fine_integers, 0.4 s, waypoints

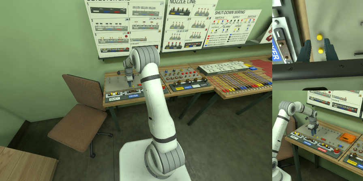R 660 101 31, 0 0 -100, 100 5 0, 29. Camera 4 138 627, 69 -11 -72, -15 -99 0
66033,10131,3150,21629,22774,83,2888

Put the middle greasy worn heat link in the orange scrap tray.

59559,8509,5560,21629,22766,95,2888
